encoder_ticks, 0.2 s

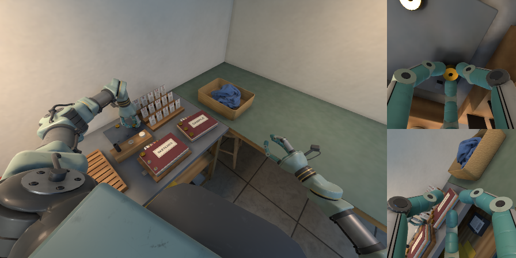R joints 31 38 -52 93 -28 12 -117, 588 -79 141, 64 77 -2, 6 -8 -99, 26, tips 0 -21 146, 18 10 146, -18 11 146. L joints 43 62 -43 58 -139 98 -6, 452 611 26, 0 0 -100, 82 57 0, 18, tips 0 16 147, 15 -9 147, -15 -10 147. Torso joints 375. Base. Head 28 48. Camera 95 38 647, 59 31 -75, 46 -89 0
2399,2484,1453,3104,1729,2181,716,26,0,-21,146,18,10,146,-18,11,146,2532,2754,1557,2713,469,3162,1982,18,0,16,147,15,-9,147,-15,-10,147,375,0,0,2048,2363,2598

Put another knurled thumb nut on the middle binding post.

2398,2485,1454,3105,1729,2181,715,26,0,-22,146,18,10,146,-18,11,146,2542,2769,1552,2735,469,3181,1985,3,0,11,144,11,-6,144,-9,-6,144,375,0,0,2048,2362,2598
